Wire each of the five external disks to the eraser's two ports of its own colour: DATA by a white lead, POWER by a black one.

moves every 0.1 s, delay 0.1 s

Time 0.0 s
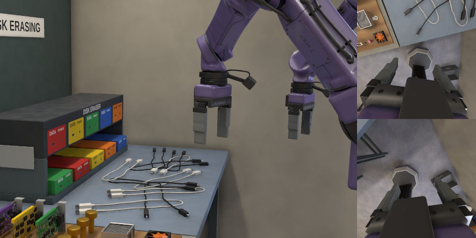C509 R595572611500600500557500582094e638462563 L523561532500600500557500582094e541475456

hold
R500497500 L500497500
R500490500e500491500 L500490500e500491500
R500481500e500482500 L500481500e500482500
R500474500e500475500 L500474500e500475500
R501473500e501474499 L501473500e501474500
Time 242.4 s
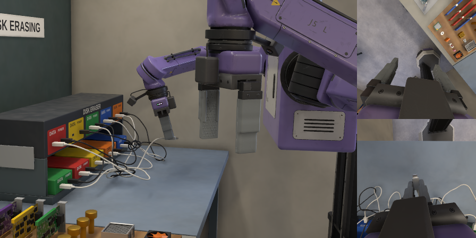C509 R495578623528596499495500400016e546510674 L520540421500600500458500591094e594524418

R474490486500547500500
R474490487500547501500
R474490487500546501500
R475491487500546501500
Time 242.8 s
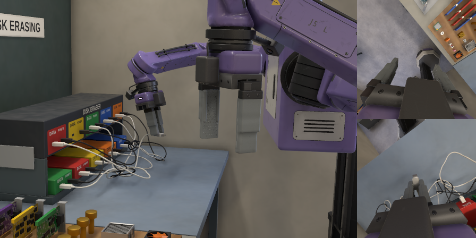C509 R485574619522596484440501420016e543508672 L520540421500600500458500591094e594524418

R475493486499546501500e498496498
R475496487500546500500e496497497
R474497487500546500500
R474499487500546500500
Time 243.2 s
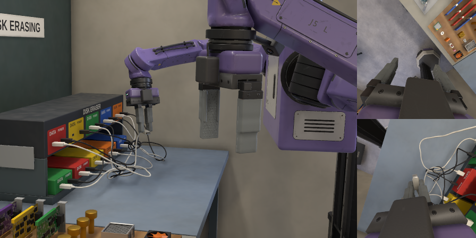C509 R476572614510596475406501465016e542506671 L520540421500600500458500591094e594524418

R474499486500547501500
R475500486500547501500
R475499486500547501500e492492492
R475500487499546501500e490489489
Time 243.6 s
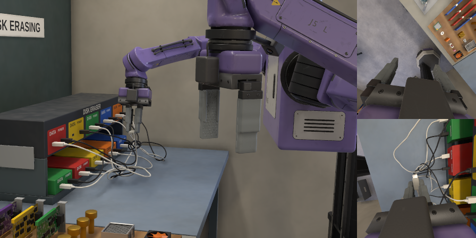C509 R467572609494596474403500522016e540502668 L520540421500600500458500591094e594524418

R474500487499546500500e487487485
R474499487500546500500e484482480
R474499487500547500500e482480475
R474499486500547501500e480478470
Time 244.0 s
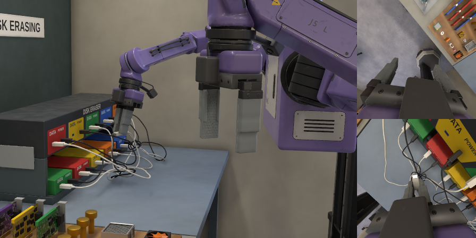C509 R457572605481596481430501572016e535498663 L520540421500600500458500591094e594524418

R474500486500547501500e479478465
R475499486500546501500e478480460
R475499487500545500500e479483458
R473500490500540500500
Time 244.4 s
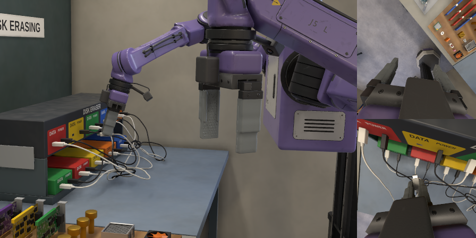C509 R448572600473596495481500598016e527490651 L520540421500600500458500591094e594524418

R471501493500533500500
R472502497500521501500
R476503501500510501500
R484502502
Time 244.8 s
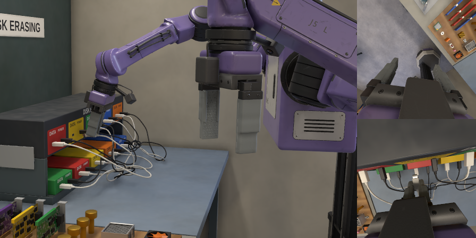C509 R438572598473596505518500598016e520488637 L520540420500600500458500591094e594524418

R491501502
hold
R499500500500500500500
hold
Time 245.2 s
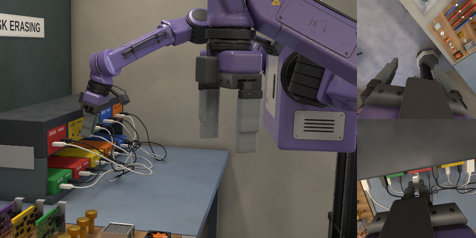C509 R435573599473596505519500598016e518490635 L520540421500600500458500591094e594524418

R500500500
hold
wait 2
R498500501
R496500501
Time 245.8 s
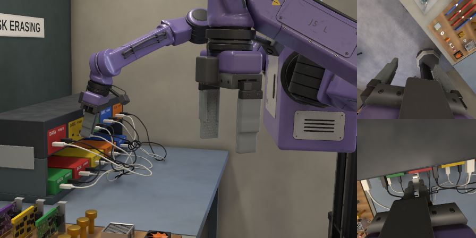C509 R435573599473596505519500598016e517490635 L520540421500600500458500591094e594524418

R494500501
R493500501
R493500502
R493500502
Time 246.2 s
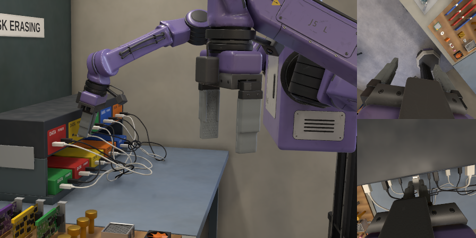C509 R432573599473596505519500598016e517491634 L520540421500600500458500591094e594524418

R493500501
R493500501
R492500502
R491500502
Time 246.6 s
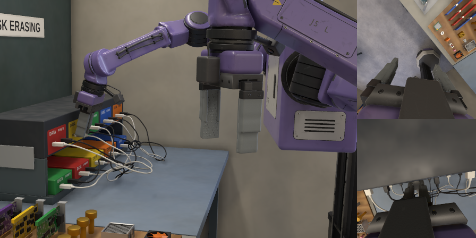C509 R431573599474596505519500598016e516493633 L520540420500600500458500591094e594524418

R489500503
R488500503
R486500504
R485500504
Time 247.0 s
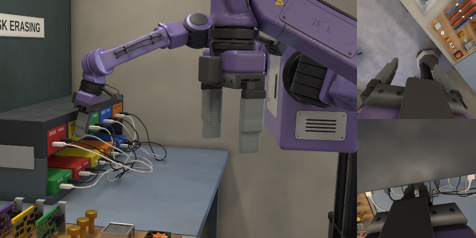C509 R430573599475597505518500598016e515494632 L521539420500600500458500591094e594524418

R483500504
R484500504
R481500505
R479500505e496508497
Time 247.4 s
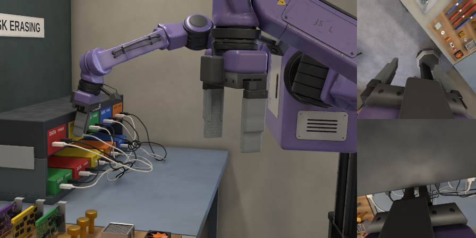C509 R429573599476597505519500598016e514496631 L522539420499600500458500591094e594524418

R477500506
R494505501500500500500
hold
hold
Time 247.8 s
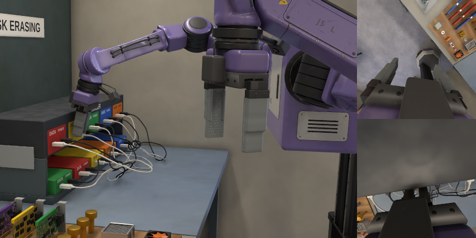C509 R429573599477597505518500598016e513497630 L521539420500600500458500591094e594524418

hold
hold
hold
R495505500500500500512
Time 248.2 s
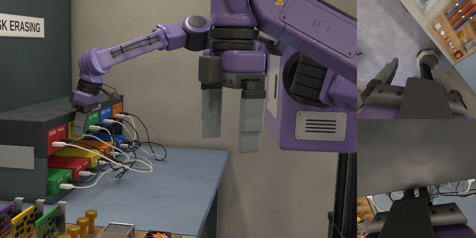C509 R429573599477597505518500598016e513496631 L521539420500600500458500591094e594524418

R497505500
hold
hold
hold
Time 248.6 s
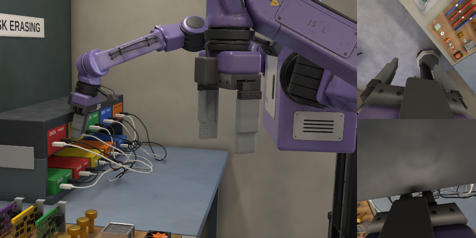C509 R428574599477597505518500598028e514496631 L520540421500600500458500591094e594524418

hold
L499500501
hold
hold
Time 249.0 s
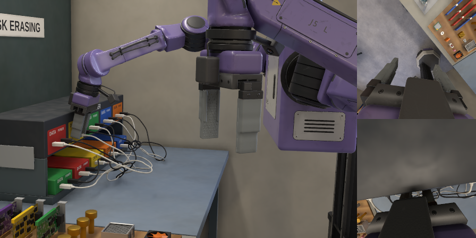C509 R428574599477597505518500598028e514496631 L520540421500600500458500591094e594524418

L501500500
hold
hold
hold
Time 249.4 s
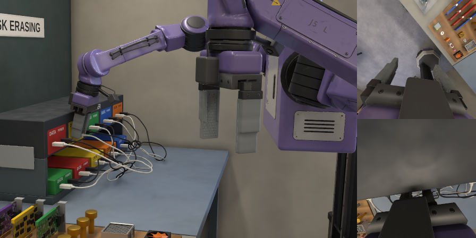C509 R428574599477597505518500598028e514496631 L520540421500600500458500591094e594524418

R501493500
R505485500
R516471500
R529462501
R547460504500500501500 L501499500
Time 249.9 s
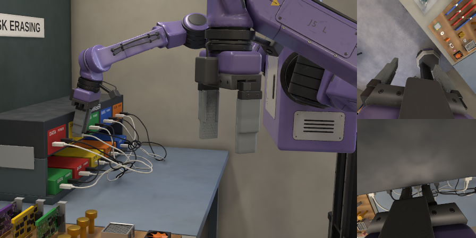C509 R430570599477597505518500598028e515493632 L520540421500600500458500591094e594524418

R562463506500500501522
R571467508500501501500e550461539
R574468508500501501500e552469538
R569471508
